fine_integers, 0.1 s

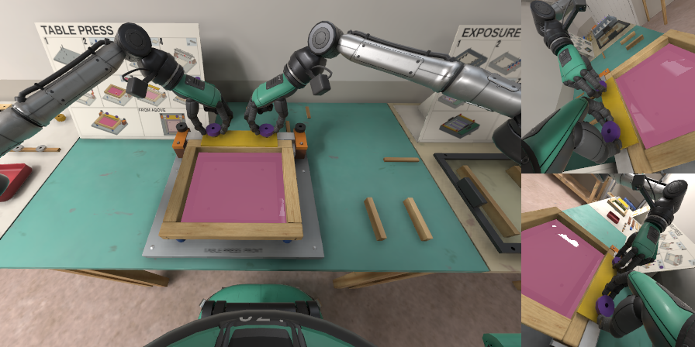R 527 -15 102, 0 0 -100, 4 100 0, 34, tips 14 22 124, 25 70 125, 6 73 126, -10 43 56, -22 42 51. L 528 127 100, 0 0 -100, -12 99 0, 33, tips 21 -23 124, 24 -72 125, 5 -71 125, -10 -43 55, -22 -42 51. Base. Head 0 46. Camera 143 0 442, 58 0 -82, 0 -100 0
52706,-1527,10152,-702,-31374,37,3422,1414,2231,12427,2500,7041,12512,638,7264,12562,-1012,4324,5581,-2193,4169,5129,52837,12664,9955,-1818,31352,54,3344,2052,-2323,12423,2389,-7197,12499,472,-7137,12537,-1005,-4331,5540,-2199,-4220,5063,0,0,0,11,8077

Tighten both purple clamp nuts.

52895,-1590,10171,-801,-31400,52,4149,1414,1631,12427,2400,7541,12513,638,7764,12562,-1012,4224,5681,-2122,4083,5193,52879,12674,9922,-1766,31365,59,4204,1852,-1623,12423,2389,-7797,12499,472,-7737,12537,-1005,-4231,5640,-2199,-4120,5163,-10,-3,1,11,8070
